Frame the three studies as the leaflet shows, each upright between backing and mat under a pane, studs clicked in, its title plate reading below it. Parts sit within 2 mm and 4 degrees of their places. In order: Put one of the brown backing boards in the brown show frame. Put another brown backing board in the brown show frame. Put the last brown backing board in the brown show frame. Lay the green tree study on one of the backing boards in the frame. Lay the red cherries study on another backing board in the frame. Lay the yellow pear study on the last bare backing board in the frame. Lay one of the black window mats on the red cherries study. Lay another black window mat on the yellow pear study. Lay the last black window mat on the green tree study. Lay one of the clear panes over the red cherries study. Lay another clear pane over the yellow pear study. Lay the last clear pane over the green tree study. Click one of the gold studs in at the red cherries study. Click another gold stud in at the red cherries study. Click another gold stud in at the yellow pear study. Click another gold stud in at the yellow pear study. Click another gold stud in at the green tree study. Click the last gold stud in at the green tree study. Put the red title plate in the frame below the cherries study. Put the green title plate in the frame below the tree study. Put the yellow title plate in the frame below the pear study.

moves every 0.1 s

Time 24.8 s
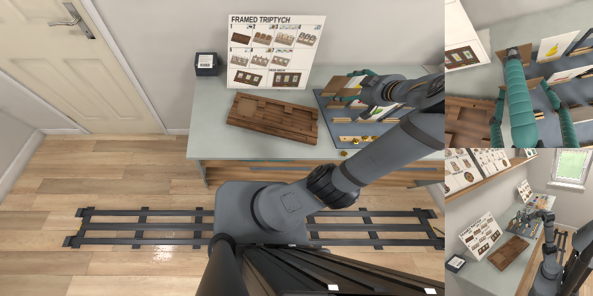C562 R637617386501565576587462531105e597541295

R500483500
R498480500499500500500
R488480499496501501500
R477483498493502501500
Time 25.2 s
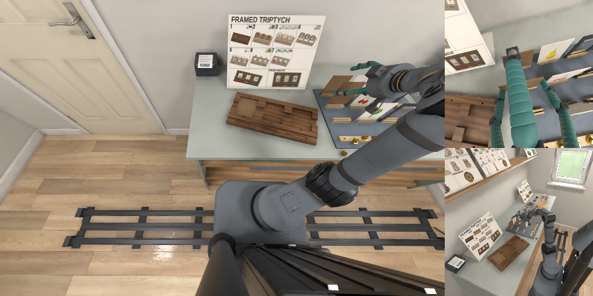C562 R633609385501568573588464532105e592539293

R463489497490503502500
R454495496486504503500
R450500495484505502500
R450503495483505502500
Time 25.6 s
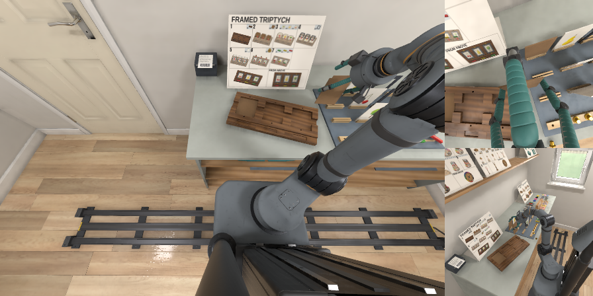C562 R614606384503581559591473532105e578537293

R452505494482505502500
R454506494482505502500
R455508495482506502500
R454509494482506501500
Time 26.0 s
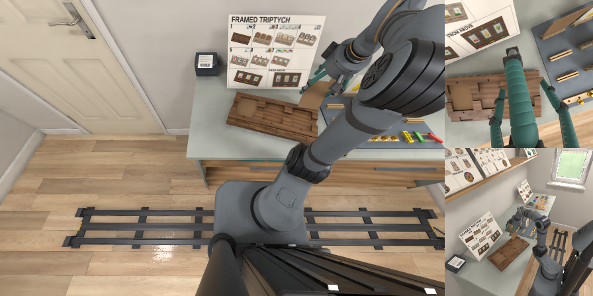C562 R595609381505593537594483530105e567536299

R453511494482506501500
R452512494482506501500
R452513493483506501500
R453514493485505500500
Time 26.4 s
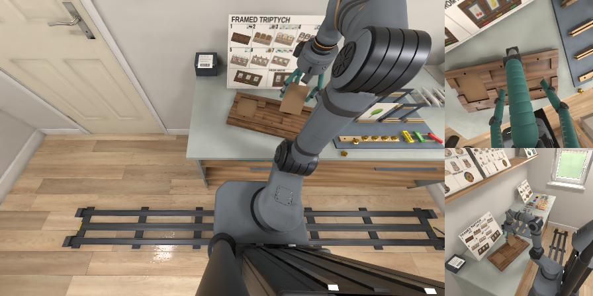C562 R575614378506599512597491524105e559537310

R459515494488504500500
R467515495490503500500
R478514496493502501500
R487512497495501501500
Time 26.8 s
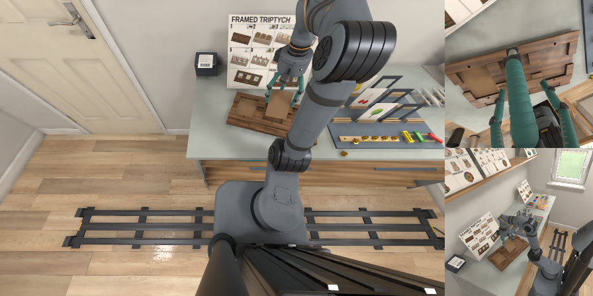C562 R563620377507600499598493521105e553538318

R494508498
R498505500
hold
R500500500
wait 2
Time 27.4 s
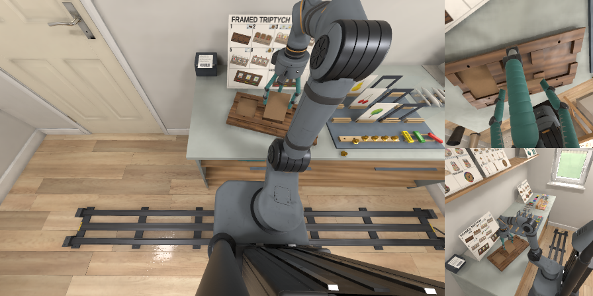C562 R561621376506600498598494521105e553538320

R500503500
R500507500499499499500
R500508500
R499506500
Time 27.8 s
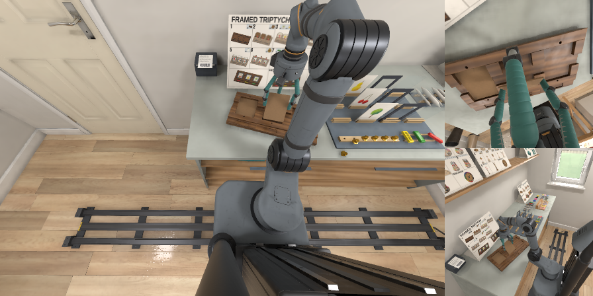C562 R561624376507600497597494522105e553539320

R498503500
R498502501501500502500
R499507501502500504500
R501512500502501506500
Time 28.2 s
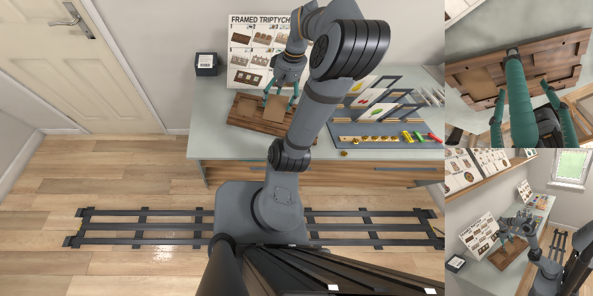C562 R561626377505600498597496522105e553539320

R502513502
R501513505
R501514505
R500514504
